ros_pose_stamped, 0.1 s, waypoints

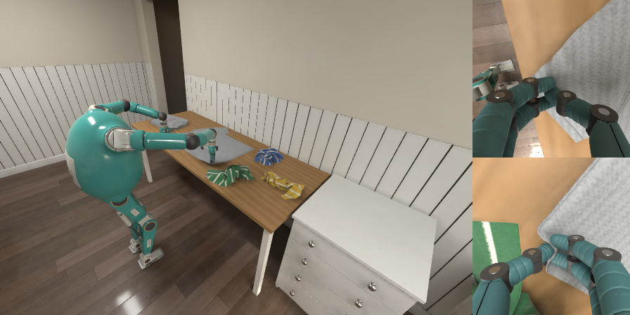R 563 -258 843, 0 0 -100, 71 70 0, 0, tips 0 -6 142, 12 7 144, -12 6 144. L 463 246 845, 1 -1 -100, 98 -21 1, 0, tips 0 1 141, 12 -3 144, -12 -2 144. Base. Camera -240 -1249 1666, 63 58 -52, 70 -71 5
right_pose: {position: {x: 0.5629, y: -0.2579, z: 0.8432}, orientation: {x: 0.386, y: 0.923, z: -0.001, w: 0.002}}
right_gripper: {position: 0.0000}
right_thumb: {thumb_x: 0.0000, thumb_y: -0.0057, thumb_z: 0.1424}
right_index: {index_x: 0.0115, index_y: 0.0069, index_z: 0.1444}
right_middle: {middle_x: -0.0115, middle_y: 0.0058, middle_z: 0.1440}
left_pose: {position: {x: 0.4631, y: 0.2462, z: 0.8450}, orientation: {x: 0.777, y: 0.630, z: 0.000, w: 0.006}}
left_gripper: {position: 0.0000}
left_thumb: {thumb_x: 0.0000, thumb_y: 0.0012, thumb_z: 0.1413}
left_index: {index_x: 0.0115, index_y: -0.0031, index_z: 0.1444}
left_middle: {middle_x: -0.0115, middle_y: -0.0016, middle_z: 0.1439}
base: {forward: 0.0000, left: 0.0000, turn_left: 0.000}

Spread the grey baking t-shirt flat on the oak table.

right_pose: {position: {x: 0.5628, y: -0.2579, z: 0.8415}, orientation: {x: 0.383, y: 0.924, z: -0.003, w: -0.001}}
right_thumb: {thumb_x: 0.0000, thumb_y: 0.0168, thumb_z: 0.1278}
right_index: {index_x: 0.0115, index_y: -0.0122, index_z: 0.1346}
right_middle: {middle_x: -0.0115, middle_y: -0.0116, middle_z: 0.1351}
left_pose: {position: {x: 0.4629, y: 0.2462, z: 0.8443}, orientation: {x: 0.807, y: 0.591, z: 0.001, w: 0.004}}
left_gripper: {position: 0.0018}
left_thumb: {thumb_x: 0.0000, thumb_y: 0.0109, thumb_z: 0.1445}
left_index: {index_x: 0.0115, index_y: -0.0099, index_z: 0.1468}
left_middle: {middle_x: -0.0115, middle_y: -0.0105, middle_z: 0.1473}
base: {forward: 0.0006, left: 0.0005, turn_left: 0.000}
